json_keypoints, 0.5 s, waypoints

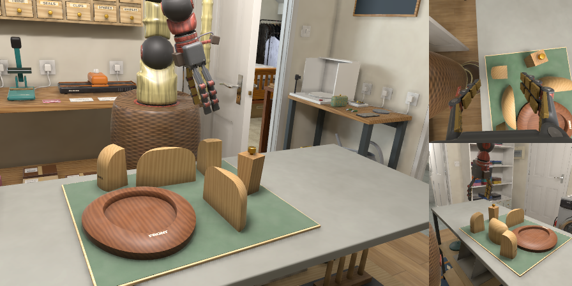R 427 142 232, -8 30 -95, 95 30 1, 98. Base. Camera 1430 21 453, -94 15 -32, 14 99 6
{"arm": {"points": [436.8, 105.5, 345.9, 370.6, 123.9, 231.2, 483.1, 159.2, 232.6]}, "base": [0.0, 0.0, 0.000]}

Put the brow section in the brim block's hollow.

{"arm": {"points": [431.2, 116.1, 241.8, 363.3, 133.6, 127.9, 475.5, 170.0, 127.7]}}
